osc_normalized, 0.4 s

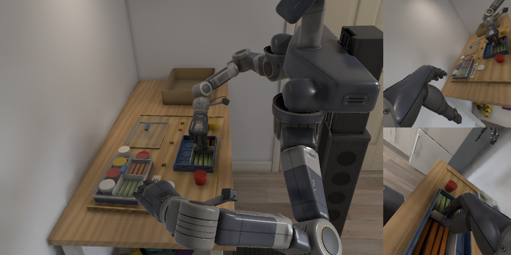R 371 -94 55, -2 8 -100, 4 100 8, 0, tips 15 42 123, 24 53 125, 7 53 124, -10 43 56, -22 41 51. L 403 438 248, 26 -31 -91, -59 70 -41, 96, tips 15 12 123, 21 -106 124, 4 -106 125, -13 -107 122, -28 -104 102. Base. Camera 230 926 788, 15 -84 -52, -99 -14 -6

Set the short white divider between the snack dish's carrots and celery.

[0.002, 0.002, -0.040, 0.000, 0.000, 0.000, 1.00, 0.000, 0.000, 0.000, 0.000, 0.000, 0.000, 0.000, 0.000, 0.000, 0.000, 0.000, 0.000, 0.000, 0.000, 0.000, 0.000, 0.000, 0.000, 0.000, 0.000, 0.000, -1.00, 0.000, 0.000, 0.000, 0.000, 0.000, 0.000, 0.000, 0.000, 0.000, 0.000, 0.000, 0.000, 0.000, 0.000, 0.000, 0.000, 0.000, 0.000]
